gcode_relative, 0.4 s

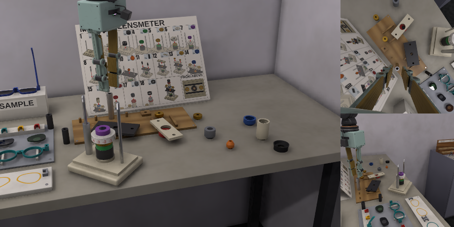R 813 522 132, -1 -1 -100, -95 -30 1, 35. Base. Camera 194 -435 547, 61 67 -42, 74 -67 -1

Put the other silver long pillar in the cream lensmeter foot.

G91 G1 X0.1 Y0.1 Z-20.6
